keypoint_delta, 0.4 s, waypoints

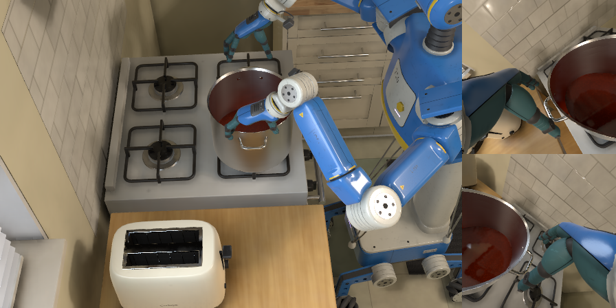R -8 1194 1268, 0 99 -14, -100 0 -1, 96, tips 15 -11 123, 21 105 125, 4 106 125. L -3 1194 989, 0 99 14, 100 0 2, 96, tips 15 11 123, 21 -105 125, 4 -105 125. Camera 1454, -4 79 61, 100 5 0

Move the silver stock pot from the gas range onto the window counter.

R500548492488500500512500500t500514503i500490502m500494500 L500548506488500500512500500t500486503i500510502m500506500
